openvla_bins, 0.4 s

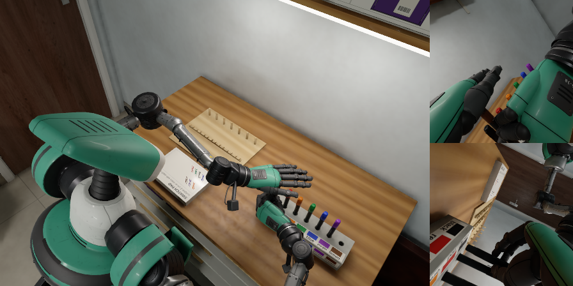R 181 173 978, 30 -50 81, -95 -25 20, 8, tips 15 35 124, 25 58 126, 5 57 124, -10 43 56, -22 41 51. L 191 159 949, 46 56 69, -89 35 30, 30, tips 55 -104 74, 26 -144 97, 5 -154 102, -18 -145 97, -40 -123 85. Base. Camera 970, 2 -66 -75

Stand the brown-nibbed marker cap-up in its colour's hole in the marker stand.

173 149 95 125 139 141 0 128 128 128 128 128 128 128 128 128 128 128 128 128 128 128 71 123 107 128 141 142 79 128 128 128 128 128 128 128 128 128 128 128 128 128 128 128 128 128 128
